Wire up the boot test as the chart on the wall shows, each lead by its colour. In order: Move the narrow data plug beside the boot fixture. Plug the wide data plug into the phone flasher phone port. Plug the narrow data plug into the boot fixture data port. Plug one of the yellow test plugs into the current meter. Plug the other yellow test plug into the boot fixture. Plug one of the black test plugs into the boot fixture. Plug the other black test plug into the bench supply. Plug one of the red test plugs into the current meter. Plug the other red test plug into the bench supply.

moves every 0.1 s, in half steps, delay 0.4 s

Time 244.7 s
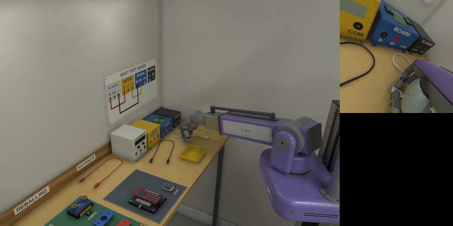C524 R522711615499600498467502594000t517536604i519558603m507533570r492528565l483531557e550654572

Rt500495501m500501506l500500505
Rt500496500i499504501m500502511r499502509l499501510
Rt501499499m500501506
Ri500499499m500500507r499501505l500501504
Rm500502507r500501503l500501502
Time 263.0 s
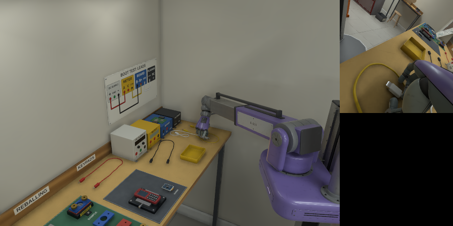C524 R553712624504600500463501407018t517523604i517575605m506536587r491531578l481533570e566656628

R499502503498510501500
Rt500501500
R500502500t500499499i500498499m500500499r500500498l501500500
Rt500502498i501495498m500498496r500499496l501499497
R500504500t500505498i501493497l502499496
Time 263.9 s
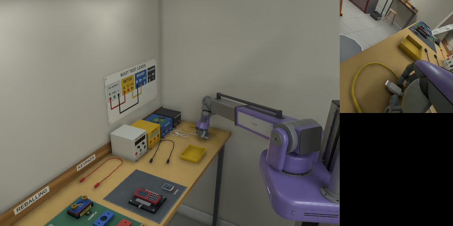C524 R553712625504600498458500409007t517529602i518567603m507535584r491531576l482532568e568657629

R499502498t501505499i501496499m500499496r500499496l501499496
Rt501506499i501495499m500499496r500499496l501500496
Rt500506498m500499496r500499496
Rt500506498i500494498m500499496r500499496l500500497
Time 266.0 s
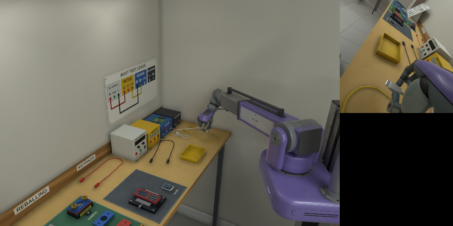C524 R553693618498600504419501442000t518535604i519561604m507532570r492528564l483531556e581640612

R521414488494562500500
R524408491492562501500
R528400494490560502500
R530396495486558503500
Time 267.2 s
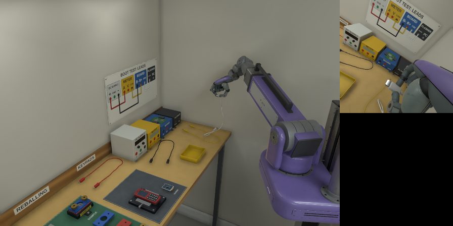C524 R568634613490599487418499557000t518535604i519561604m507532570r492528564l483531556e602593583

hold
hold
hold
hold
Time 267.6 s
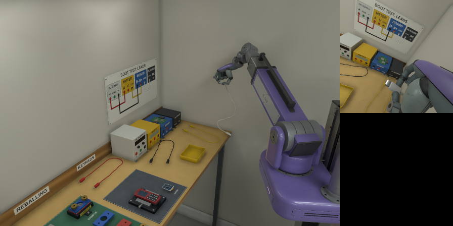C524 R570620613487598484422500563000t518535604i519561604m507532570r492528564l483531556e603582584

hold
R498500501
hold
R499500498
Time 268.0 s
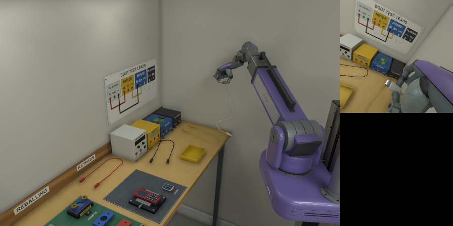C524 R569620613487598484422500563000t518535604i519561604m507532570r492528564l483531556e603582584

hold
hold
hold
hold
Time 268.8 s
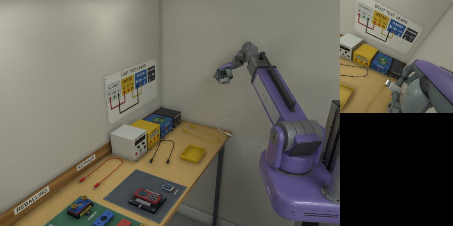C524 R569620613487598484422500563000t518535604i519561604m507532570r492528564l483531556e603582584

R495434504497504499500
R496422506495506498500
R495414508495508498500
R490412508495510498500
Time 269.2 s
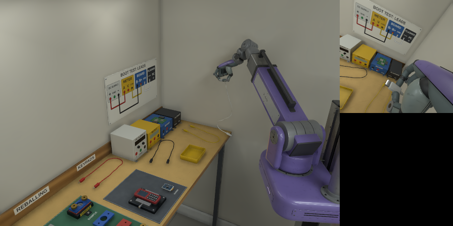C524 R569614614487598483423501564000t518535604i519561604m507532570r492528564l483531556e602577585

R484414508496510500500
R471422509496512500500
R459430509496516500500t501507496
R443448509496518501500
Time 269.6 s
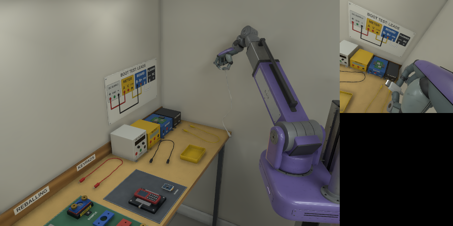C524 R568597616487597481427504568000t518535604i519561604m507532570r492528564l483531556e600561588

R433466509497518503500
R426480509497518503500
R424490508497520503500
R423494506498520505500
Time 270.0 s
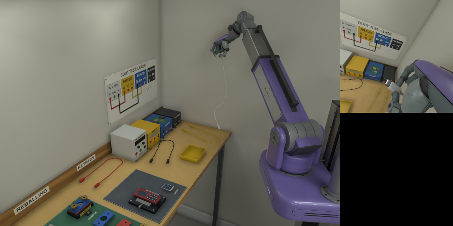C524 R560583618485597479435507576000t518535604i519561604m507532570r492528564l483531556e593548590

R425496505498520505500
R426496507500518504500
R426496507500518504500
R426496507500520504500
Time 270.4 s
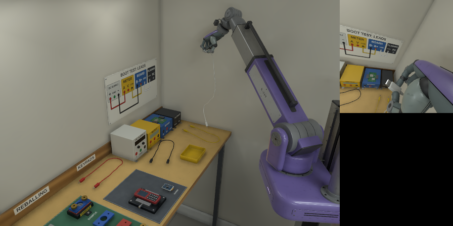C524 R544580620480596479446507584000t518535603i519561604m507532570r492528564l483531556e579545590

R426496507500520504500
R431496505500518504500
R439496504500514504500
R454496503499512503500
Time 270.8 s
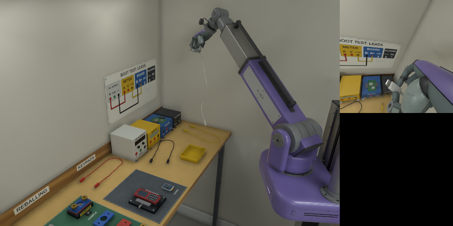C524 R528579622475595481458507590000t518535603i519561604m507532570r492528564l483531556e565545589

R469496503501508502500
R485498499501504502500
hold
R501498497
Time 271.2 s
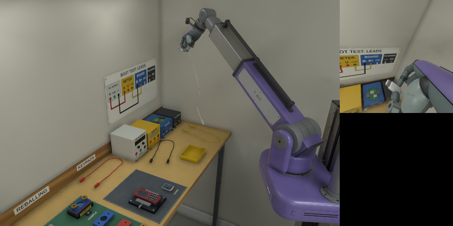C524 R515579624471594483468507594000t518535603i519561604m507532570r492528564l483531556e553545589

hold
hold
hold
R502498499
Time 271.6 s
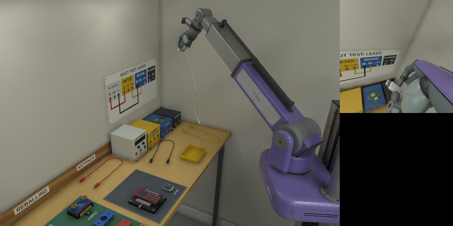C524 R513579624470594484470507595000t518535603i519561604m507532570r492528564l483531556e551545588

hold
hold
R501498497
hold
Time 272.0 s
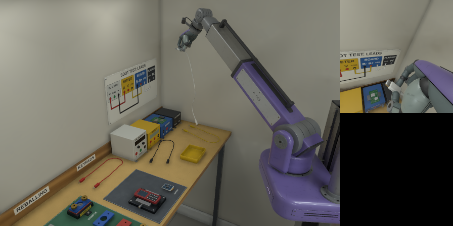C524 R513579624470594484470507595000t518535603i519561604m507532570r492528564l483531556e551545589

hold
R502498499
hold
hold
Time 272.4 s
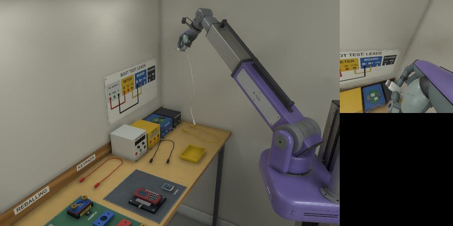C524 R513579624470594484470507595000t518535603i519561604m507532570r492528564l483531556e551545588

hold
hold
hold
hold
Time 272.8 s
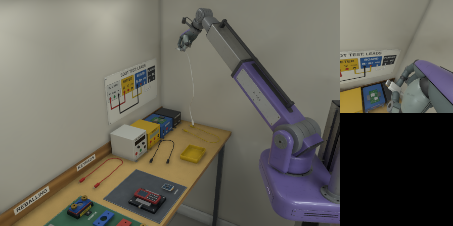C524 R513579624470594484470507595000t518535603i519561604m507532570r492528564l483531556e552544589

hold
hold
hold
hold
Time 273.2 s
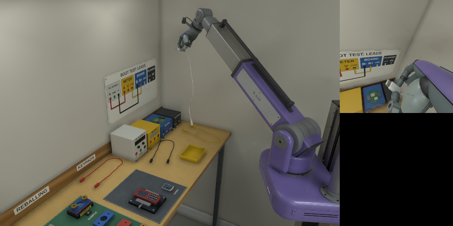C524 R513579624470594484470507595000t518535603i519561604m507532570r492528564l483531556e552544589

hold
hold
hold
hold
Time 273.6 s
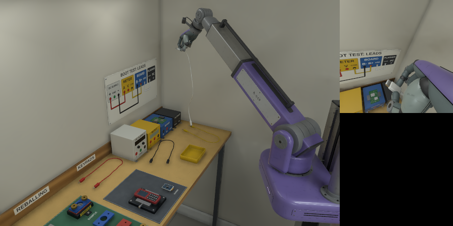C524 R513579624470594484470507595000t518535603i519561604m507532570r492528564l483531556e552544589

hold
hold
hold
hold
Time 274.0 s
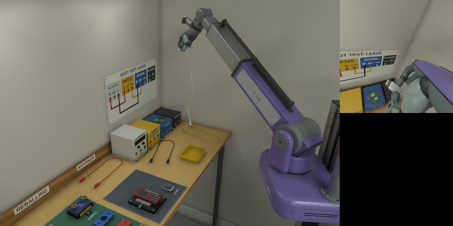C524 R513579624470594484470507595000t518535603i519561604m507532570r492528564l483531556e552544589

hold
hold
hold
hold
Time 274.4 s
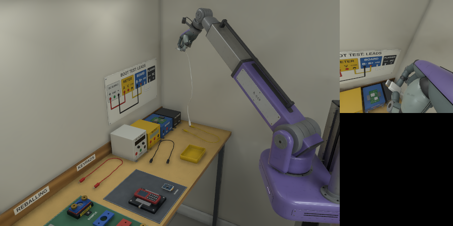C524 R513579624470594484470507595000t518535603i519561604m507532570r492528564l483531556e552544589

hold
hold
hold
hold
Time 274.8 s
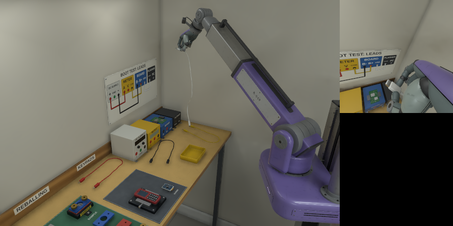C524 R513579624470594484470507595000t518535603i519561604m507532570r492528564l483531556e552544589

hold
R494510490
R485524478
R474538467
R470548460
R468552456
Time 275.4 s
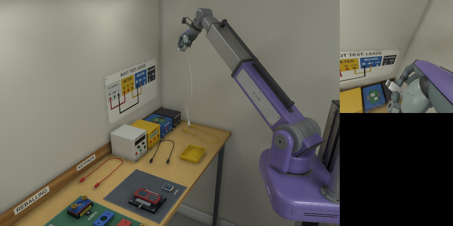C524 R513579624470594484470506595000t518535603i519561604m507532570r492528564l483531556e551545588

R468554455
R468556456
R475558458
R495566464499502498500
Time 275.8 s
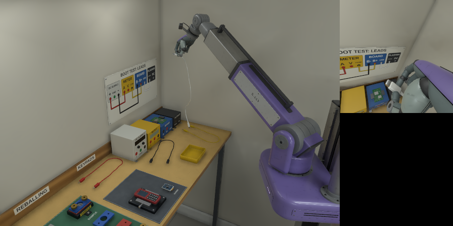C524 R508588617470594484470506595000t518535603i519561604m507532570r492528564l483531556e547554581

R520570475500504496500
R549564494502504495500
R572556509502506495500
R584552517502506495500
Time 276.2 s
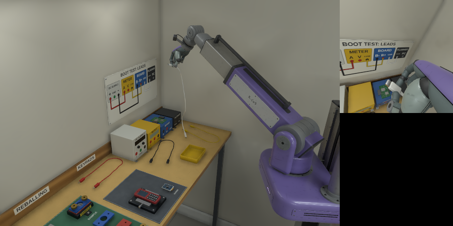C524 R502600608470594484470507595000t518535603i519561604m507532570r492528564l483531556e543566573

R586550518502506493500
R587548520502506493500
R587548520502506493500
R587548520502506493500
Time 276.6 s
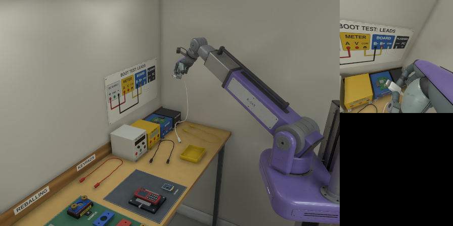C524 R513613608472595486474506596000t518535603i519561604m507532570r492528564l483531556e553577571

R586548518502506493500
R584548519502506493500
R584548519501508491500
R586548518501508491500
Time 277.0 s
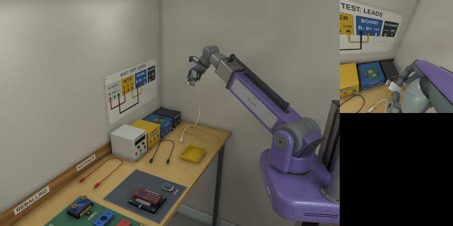C524 R531624612476596488478506597000t518535603i519561604m507532570r492528564l483531556e567585572

R584548519502506493500
R577544517500506494500
R566538515500504494500
R549528511500504496500
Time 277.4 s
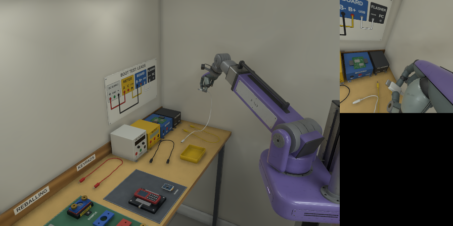C524 R549635616480597490483507598000t518535603i519561604m507532570r492528564l483531556e579594573

R534518506
R516508502501502497500
hold
hold
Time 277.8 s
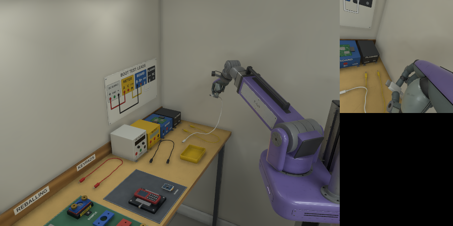C524 R565644620483598490486508599000t518535603i519561604m507532570r492528564l483531556e589600574

hold
hold
hold
hold
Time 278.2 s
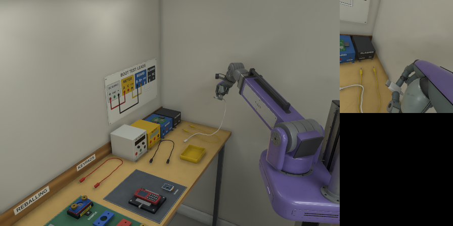C524 R568646620484598491488507599000t518535603i519561604m507532570r492528564l483531556e590601574

hold
hold
hold
hold
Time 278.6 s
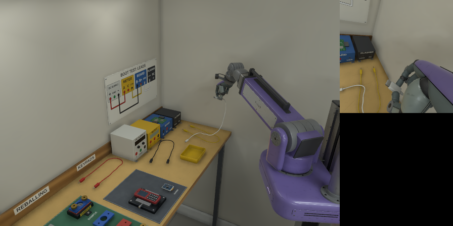C524 R568646620484598491488507599000t518535603i519561604m507532570r492528564l483531556e590601574

hold
hold
hold
hold
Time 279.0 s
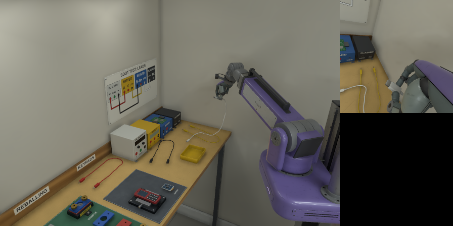C524 R568646620484598491488507599000t518535603i519561604m507532570r492528564l483531556e590601574

hold
hold
hold
hold
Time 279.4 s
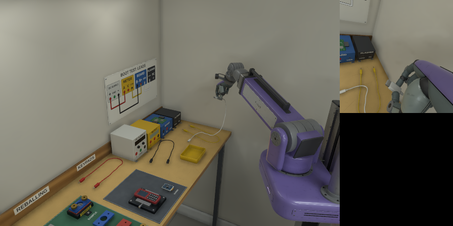C524 R568646620484598491488507599000t518535603i519561604m507532570r492528564l483531556e590601574

hold
hold
hold
hold
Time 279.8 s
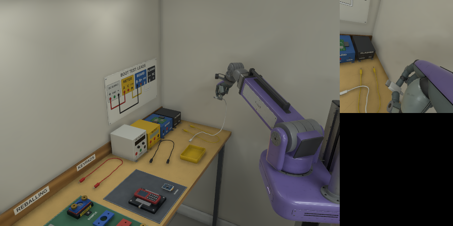C524 R568646620484598491488507599000t518535603i519561604m507532570r492528564l483531556e590601574

hold
hold
hold
R498502501
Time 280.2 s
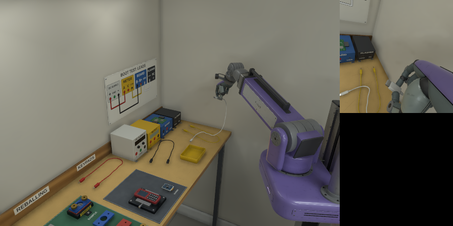C524 R568646620484598491488507599000t518535603i519561604m507532570r492528564l483531556e590601574

R490514508501504502500
R483530517500510504500
R473548530499516509500
R462564540500522511500
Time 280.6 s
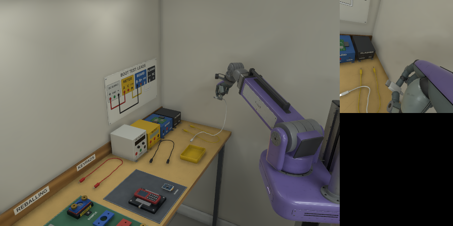C524 R568646620484598491488507599000t518535603i519561604m507532570r492528564l483531556e590601574

R456574547502524510500
R454578548502526512500t501507495i501494498
R457578549502526512500
R456576547502526512500
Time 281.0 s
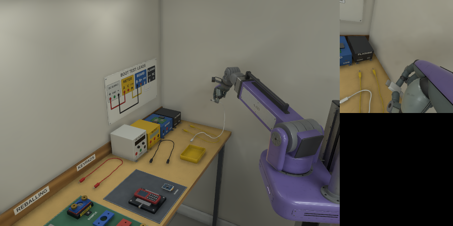C524 R562655626478597492498507600000t518535603i519561604m507532570r492528564l483531556e586609579

R455576545502524512500
R453574544504524509500
R449568539503522507500
R446562533502520506500
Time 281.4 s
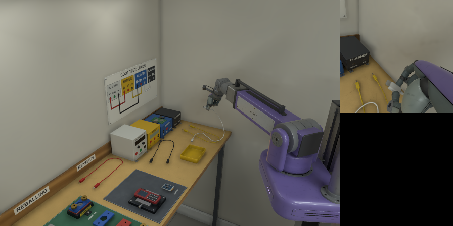C524 R553672637469595498516507599000t518535603i519562604m507532570r492528564l483531556e577624587

R445556530503516503500
R445550525503514503500
R446548521501512502500
R445544519501512502500
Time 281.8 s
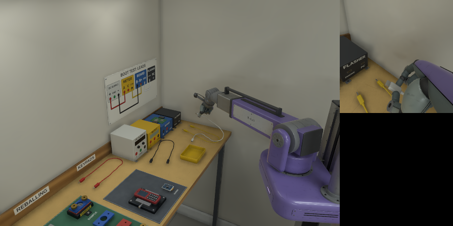C524 R542687646464593504530507595000t518535603i519562605m507532570r492528564l483531556e566637593

R450540519500510500500
R451534519500508500500
R459528516500506500500
R465522514502506499500t501506497
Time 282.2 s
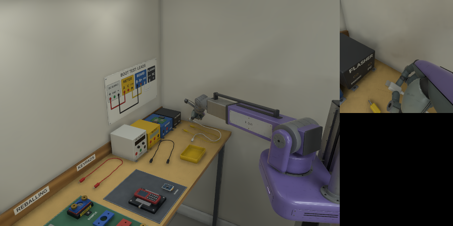C524 R531697651463593509539507592000t518535603i519562605m507532570r492528564l483531556e554646598

R470518511
R476514509500504500500
R484506504
hold
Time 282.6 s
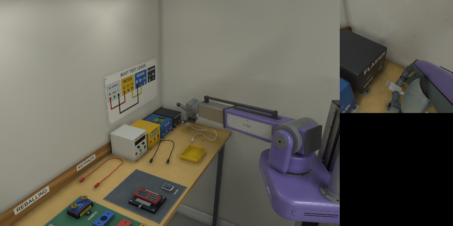C524 R522704655464593511544507590000t518535603i519562605m507532570r492528564l483531556e544652602

hold
hold
hold
hold
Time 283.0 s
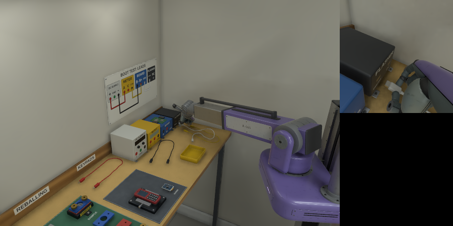C524 R518706657464593511546507589000t518535603i519562605m507532570r492528564l483531556e540654604

hold
R494498502502508499500
R487496505504514499500
R482496505504512499500
R485496506504508499500
R489496504i501493496
R493498503
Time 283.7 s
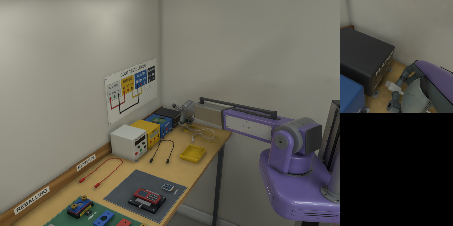C524 R517706657465593513549506587000t518535603i519562605m507532570r492528564l483531556e537654604

R496498501
R496500501
R496498500
R496498500
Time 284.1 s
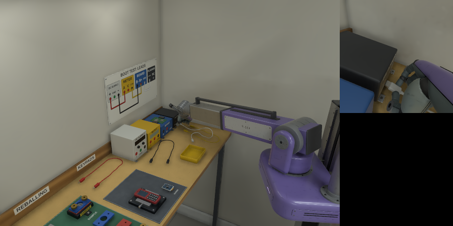C524 R515705658466593517553504585000t518535603i519562604m507532570r492528564l483531556e533654604

hold
R496498501
hold
hold
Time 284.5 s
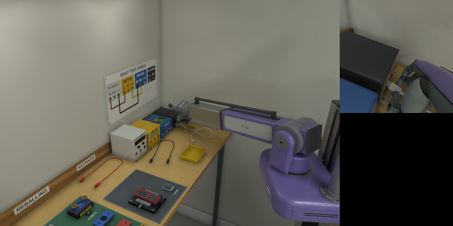C524 R514705659466593517553504585000t518535603i519561604m507532570r492528564l483531556e533655605

hold
R497498499
hold
hold
